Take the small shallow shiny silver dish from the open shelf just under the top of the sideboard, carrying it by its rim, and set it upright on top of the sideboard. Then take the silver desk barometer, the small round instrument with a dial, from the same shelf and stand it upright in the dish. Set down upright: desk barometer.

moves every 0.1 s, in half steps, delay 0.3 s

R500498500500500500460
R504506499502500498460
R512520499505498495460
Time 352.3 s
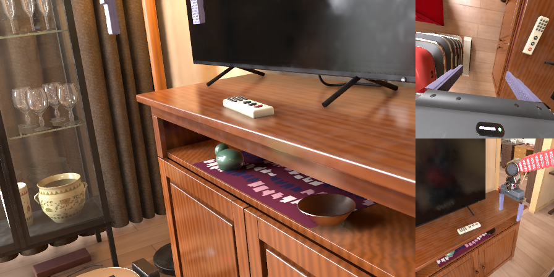C515 R479502435501600500589499545128

R522538499508498488460
R535556499511496483460
R542574497514494479460
R553588497517494474460
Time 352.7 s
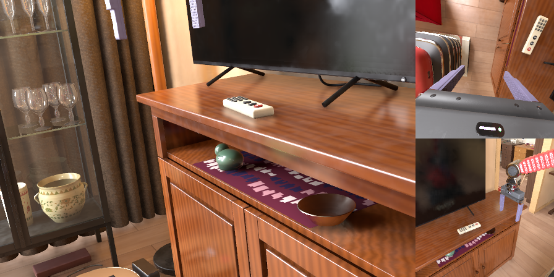C515 R482506435504600503589494546108

R557594498519494472460
R559596498519494472460
R557594498518492470460
R554592497518494470460
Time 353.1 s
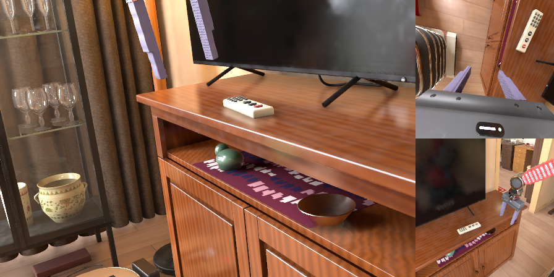C515 R491523435520597514584476548072

R550590496519494472466
R547588492519494472500
R541584489519492474500
R536582486517492474500
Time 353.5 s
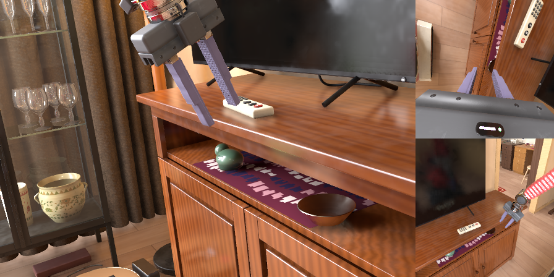C515 R502542434537589527575454547036

R531582483517494476500
R531584481517494474500
R533582483517494474500
R539580492519492474500
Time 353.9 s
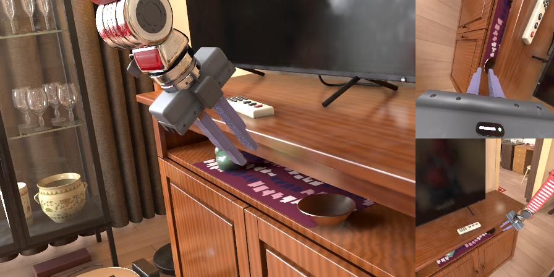C515 R510559432550577539564437544020

R547572500517494474500
R551558510515494476500
R546540515512496479500
R536526515509496486500
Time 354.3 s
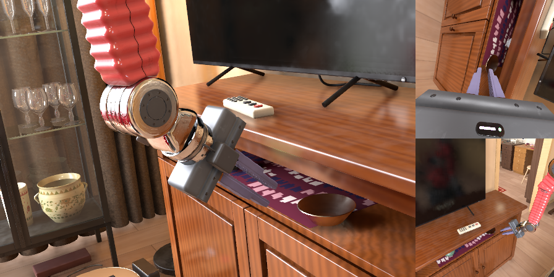C515 R517576430560562550549422538020

R521514512506498491500
R511504506
hold
hold
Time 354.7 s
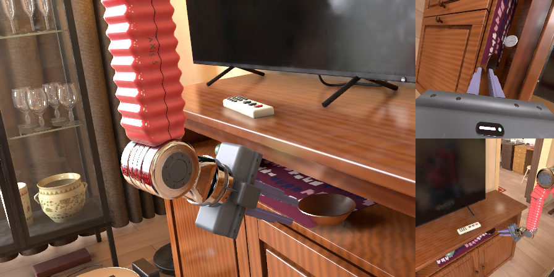C515 R525582433565552556539415534020

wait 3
R500496500
hold
R500496500
hold
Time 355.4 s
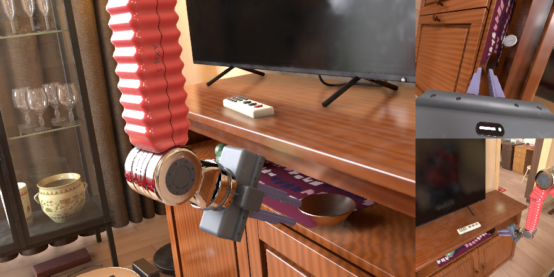C515 R525582433565551556539414534020

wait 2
R510504510500500500497
R523512520
R531518528
R533520530
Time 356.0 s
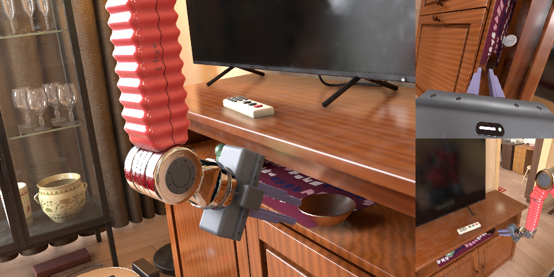C515 R527583435565551556539414534020

R528520527
R525518523
R520516518
R520512516
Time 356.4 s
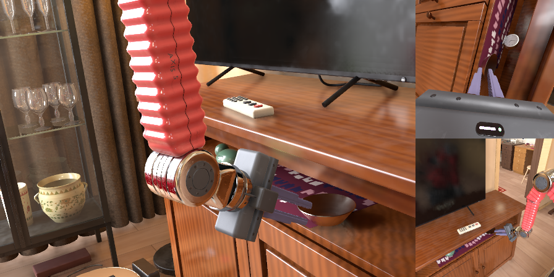C515 R533587440565551556539414534017

R512506510
hold
hold
R500498500500500500483
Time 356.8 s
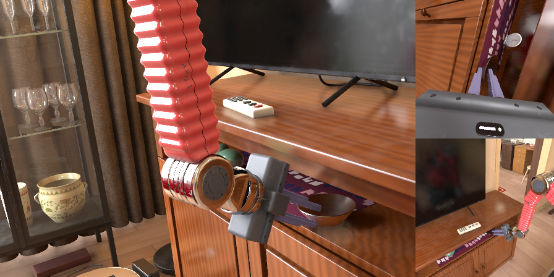C515 R536590443565551556539414534017

hold
hold
hold
hold
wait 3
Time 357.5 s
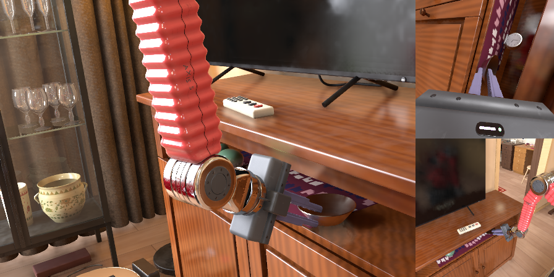C515 R536590443565551556539414534004

hold
hold
R486490493500500502500
R470482486498500502500
R452474475497500503500
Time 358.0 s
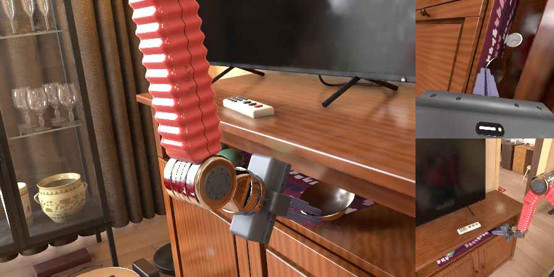C515 R536590443565551556539414534003

R436472469497500503500
R418474462497500505500
R405478457495496507500
R399478456493492508500
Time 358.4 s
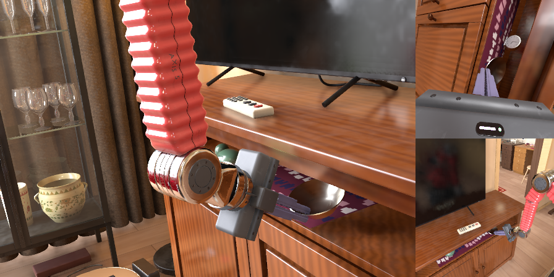C515 R525585437564554555541416535003

R400472460494488509500
R412458472492484510500
R429442482490480512500
R452428496489482515500
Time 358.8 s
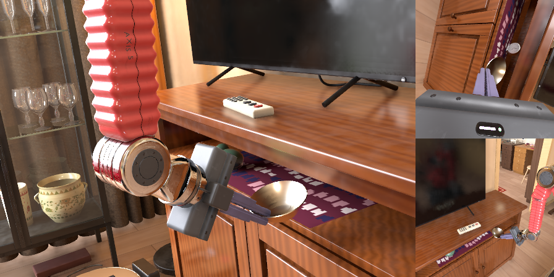C515 R508581430559559555543419540003

R468418503487484515500
R481408508486490513500
R493398508488498509500
R504392509491508504500
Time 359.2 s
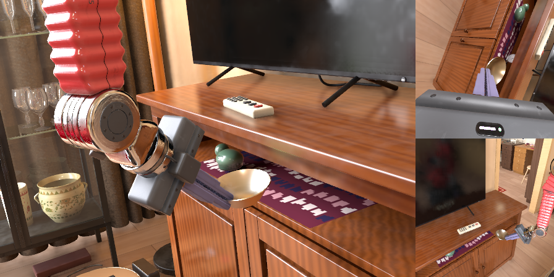C515 R496568428546568557545427552003

R517388511496518499500
R527396513501524496500
R538414514501524496500
R550442522500522500500
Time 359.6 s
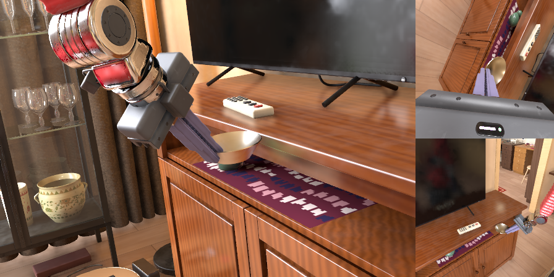C515 R497545430547574549551432553003

R566468533498518502500
R580492542499514504500
R592508550497510507500
R595514552495508507500
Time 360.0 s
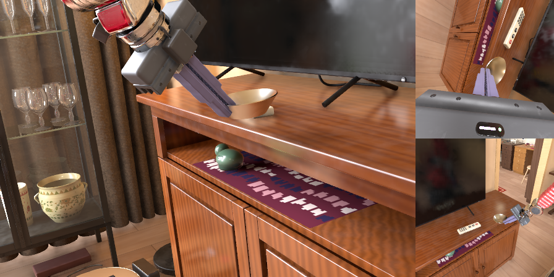C515 R506535434553574542558433546003

R586514551495504505500
R570510542497502503500
R551506530498502502500
R532500518
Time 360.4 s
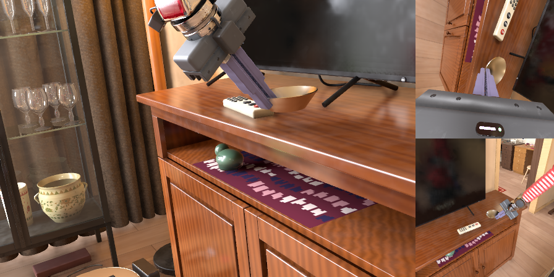C515 R524538444551578537564437545003

R516498507500500500500
R504498501
hold
hold
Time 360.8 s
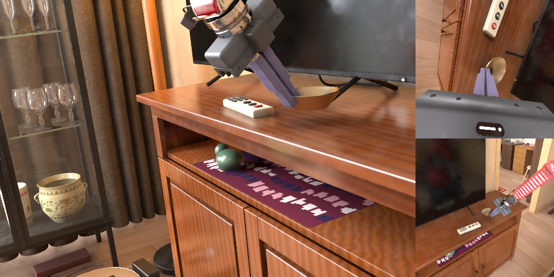C515 R531539449550579535565439545003

R500508500
R498518500
R498526500
R500522500
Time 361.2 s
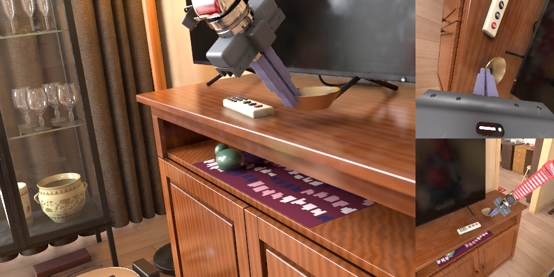C515 R531539449550579535565439545003

R500520500
R500514500500500500514
R500508500
hold
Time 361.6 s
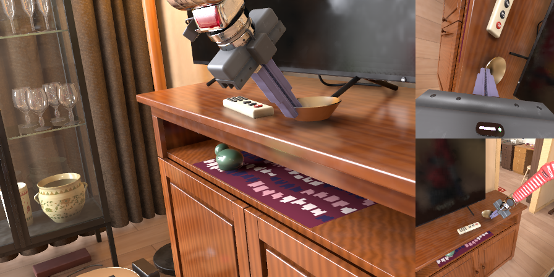C515 R531545449550579535565439545003

hold
R500498500
hold
hold
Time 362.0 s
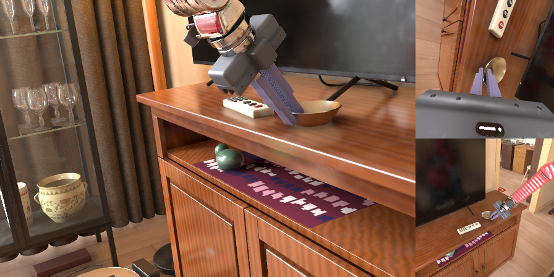C515 R531546449550579535565439545017

hold
R498492498
R493488495
R491484494
R492484493500498500500
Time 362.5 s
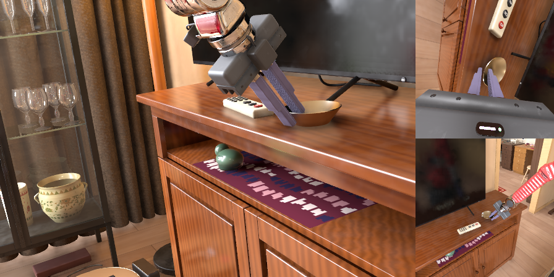C515 R531545449550579535565439545017

R491486494
R487490497502500502500
R485490497504502501500
R484490499506502501500
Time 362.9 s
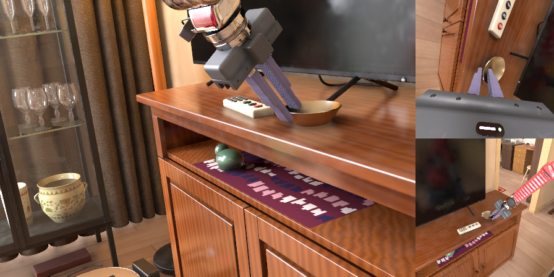C515 R529543448550579535564439546017

R482492500506502501500
R482494500504504501500
R482492500504504501500
R478494501506504499500
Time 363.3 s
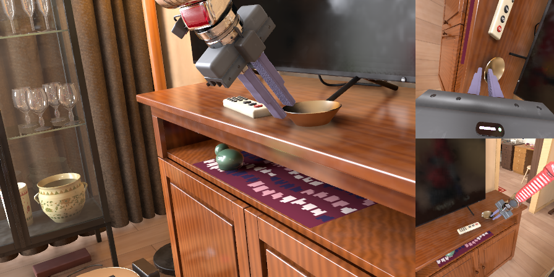C515 R526541447551578538565437542017

R456498505514510499500
R430504509524518497500
R417510515530522496500
R420518519530524496540
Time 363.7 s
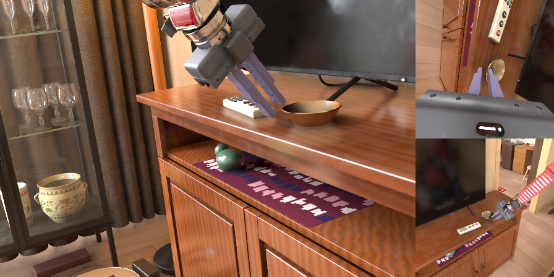C515 R521541448552576539567435536017

R432532525530524498540
R443544528530524496540
R454556532532524495540
R458564535531524493540
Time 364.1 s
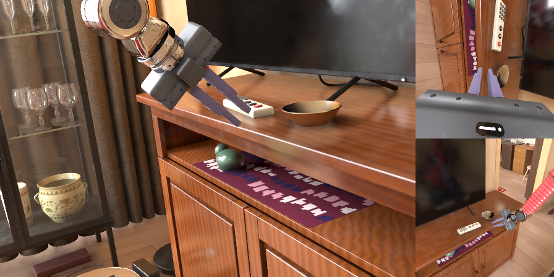C515 R505545451561565545569428511018

R466570540530524496540
R470572543530524496540
R479572545532524495539
R485572546532522495500
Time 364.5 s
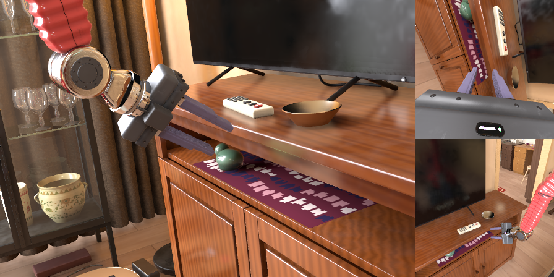C515 R496559460572552546566427480059

R500566547532522497500
R512556547533522499500
R526544544533522499500
R535534540535520499500
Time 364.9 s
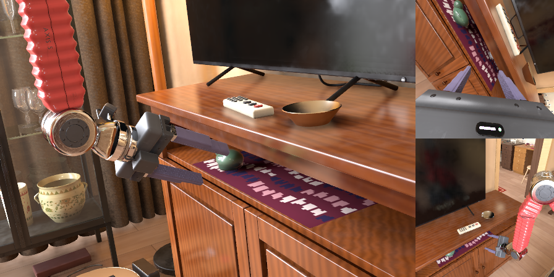C515 R494573469580540544559433454094

R542524536535520499500
R548516535535520499500
R554506534535520499500
R558502531534518497500
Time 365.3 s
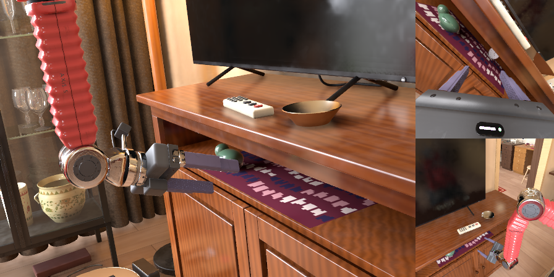C515 R500580476586531541551445434094

R566500533530518498500
R575502537526520497500
R578500541518518496500
R571500538507514496500
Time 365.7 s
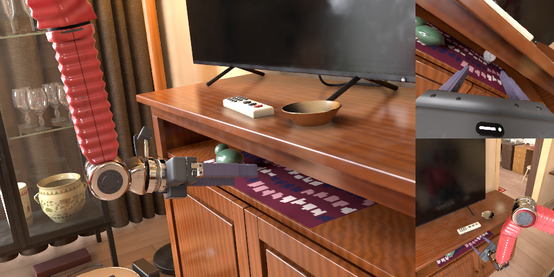C515 R512581483592521534540462417094

R557498529500508498500
R539498518496506501500
R520498508
R507496505
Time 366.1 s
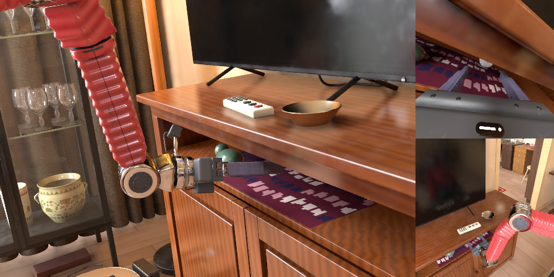C515 R526582490595516526530468410094

hold
hold
R511500502502500491492
R525504503505500483500
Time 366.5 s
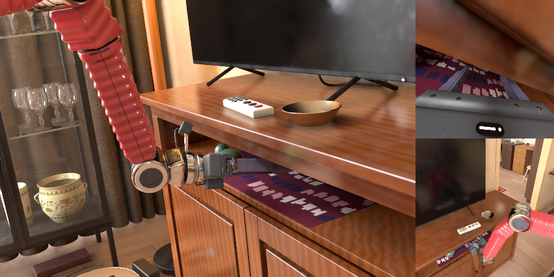C515 R529582491595517524529466410094

R540510504503500485500
R549508508502498491500
R562504513499498496500
R568502514496500499500
R568498514494500499500
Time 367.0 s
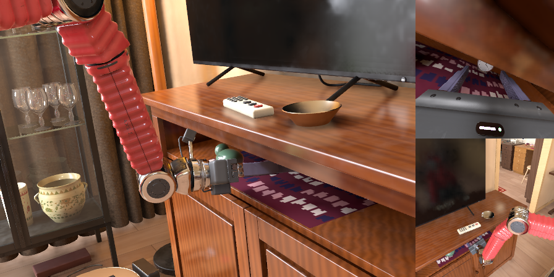C515 R536583493597508525526466410086

R558498512494498499500
R535498509
R513498503
R500496502
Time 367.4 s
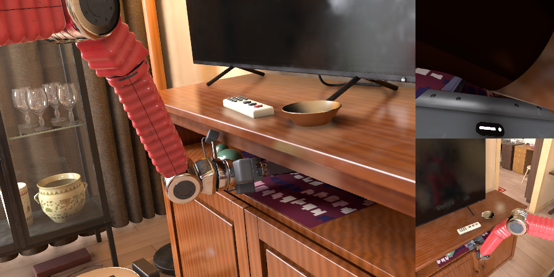C515 R549583495597508524525462411086

hold
hold
hold
R508500500498502502500
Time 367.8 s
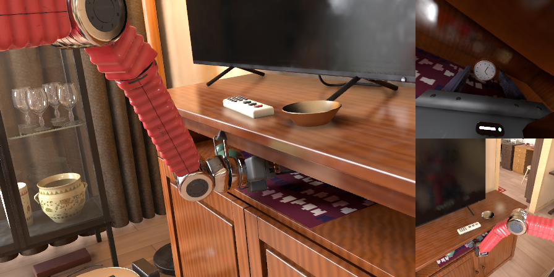C515 R551583496597508525526462411086

R516502501497504505500
R519504502493504508500
R517502503491502508500
R515498501493502504500
R512498499496502501500
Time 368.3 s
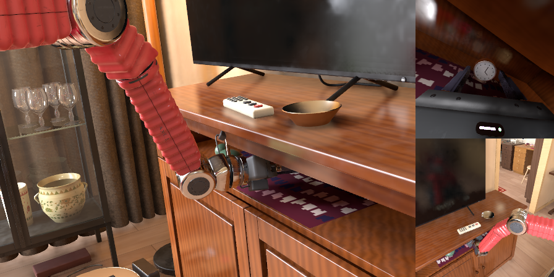C515 R553584496597511523525461412086

hold
R504496499
hold
R500496500500500500460
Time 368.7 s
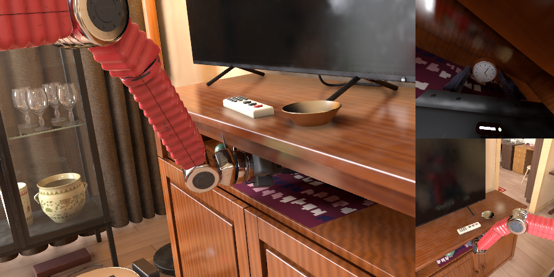C515 R555584497597513521525458413086

R500498500500500500460
R500498500500500500460
hold
hold
R500498500500500500460
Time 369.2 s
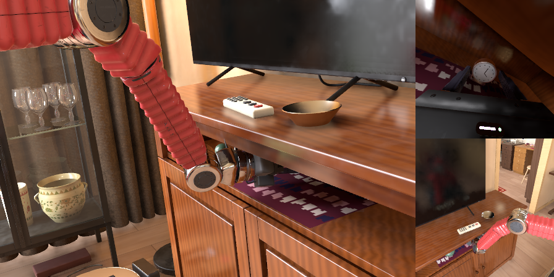C515 R555584496597513521525458413086

R500498500500500500460
R500498500500500500490
R500498500500500500490
R500498500500500500490
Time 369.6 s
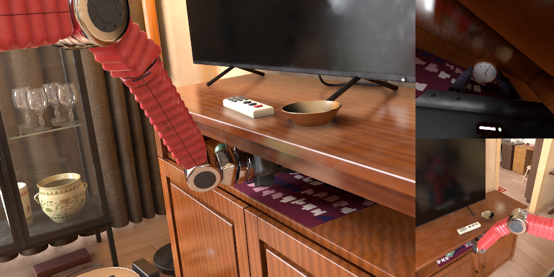C515 R555584496597513521525458413070

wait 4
R494496499502500498500
R489494496501500496500
R483494495502500491500
R478494492502500491500
R467496491
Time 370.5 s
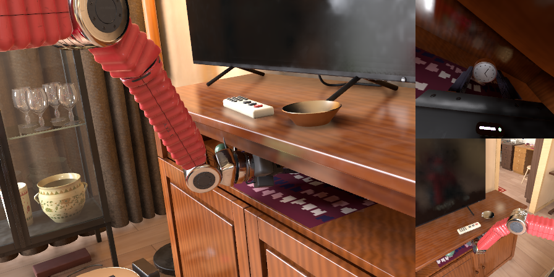C515 R554584496597512521525458413070

R461494488
R454494487500500502500
R452498486
R454498487499502504500
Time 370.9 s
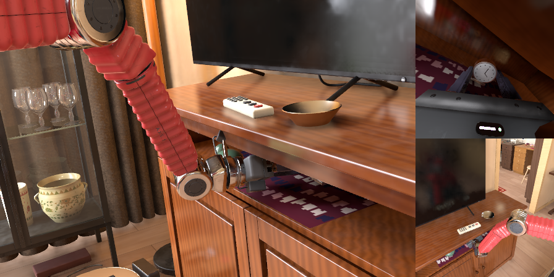C515 R547584494597509522523458412070

R461500488499502504500
R476500493499500504500
R489502494499500504520
R496502499
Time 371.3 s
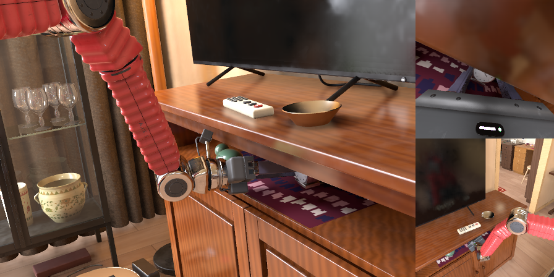C515 R538584492597512521524458413070

hold
hold
hold
hold
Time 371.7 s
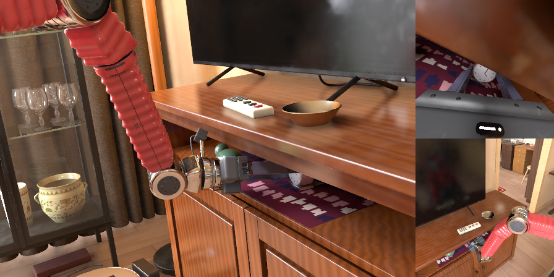C515 R538585491597513521525458413086

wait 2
R506496501512500499500
R513496503527498500500
R519496504537498500500
R520494506539498500500
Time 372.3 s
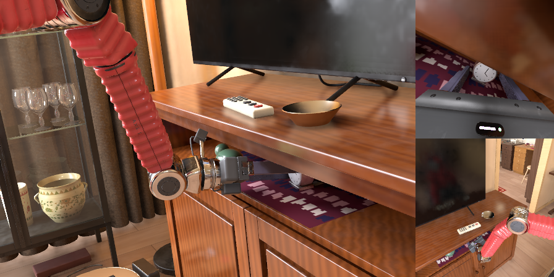C515 R538584492597512522525462411090

R519494504539498500500
R519494504539496500500
R515496503531496500500
R511496502520498500500
